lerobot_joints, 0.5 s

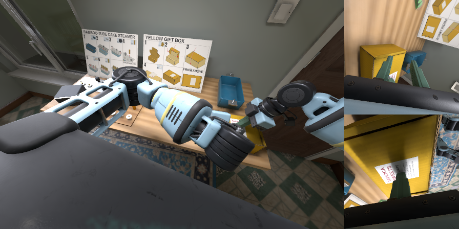R joints 97 39 -78 95 94 -79 -46, 509 -135 99, -5 35 -94, -99 -17 -1, 0. L joints 102 5 -93 118 35 -115 22, 440 -15 156, 75 13 -64, 63 10 77, 40. Torso joints 455. Base. Camera 155 28 514, 58 23 -78, 37 -93 0
{"right_j1.pos": 96.5, "right_j2.pos": 39.2, "right_j3.pos": -78.4, "right_j4.pos": 95.0, "right_j5.pos": 93.8, "right_j6.pos": -78.7, "right_j7.pos": -46.4, "right_grip.pos": 0, "left_j1.pos": 101.8, "left_j2.pos": 5.2, "left_j3.pos": -92.9, "left_j4.pos": 118.3, "left_j5.pos": 35.2, "left_j6.pos": -115.3, "left_j7.pos": 21.6, "left_grip.pos": 36, "t1.pos": 454.9, "forward.pos": 0.0, "left.pos": 0.0, "turn_left.pos": 0.0}

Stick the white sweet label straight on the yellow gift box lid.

{"right_j1.pos": 96.5, "right_j2.pos": 42.4, "right_j3.pos": -80.1, "right_j4.pos": 100.9, "right_j5.pos": 93.7, "right_j6.pos": -76.9, "right_j7.pos": -43.7, "right_grip.pos": 0, "left_j1.pos": 102.1, "left_j2.pos": 5.2, "left_j3.pos": -92.6, "left_j4.pos": 118.2, "left_j5.pos": 35.4, "left_j6.pos": -115.4, "left_j7.pos": 21.4, "left_grip.pos": 36, "t1.pos": 453.5, "forward.pos": 0.0, "left.pos": -0.1, "turn_left.pos": 0.0}
